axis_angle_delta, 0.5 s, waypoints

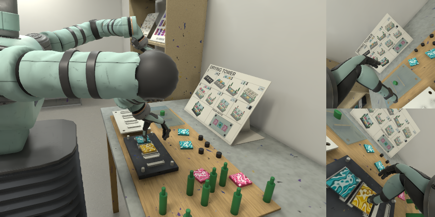R 455 -95 72, 0 0 -100, 100 -5 0, 59, tips 12 3 105, 20 75 105, 6 75 105. L 523 122 272, 0 0 -100, -100 0 0, 81, tips 13 10 103, 18 -89 104, 3 -90 105. Base. Camera 228 -714 450, 35 86 -37, 93 -37 3

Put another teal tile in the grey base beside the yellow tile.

right position: 12.4 0.3 -1.5; rotation: 0.01 -0.01 -1.00 13.9; gripper: 5.9; thumb: 0.0 0.1 0.0; index: 0.0 0.0 0.0; middle: 0.0 0.0 0.0
left position: 0.0 0.0 0.0; rotation: 0.37 0.93 -0.03 0.1
base: 0.0 0.0 0.0
